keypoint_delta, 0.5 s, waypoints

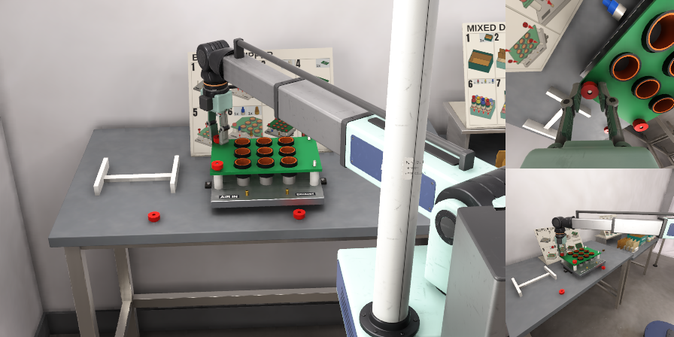R -114 812 1686, 0 100 0, 69 0 -73, 29. Camera 923, -1 48 88, 100 3 0

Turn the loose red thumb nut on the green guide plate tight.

R500500500551500499449500501
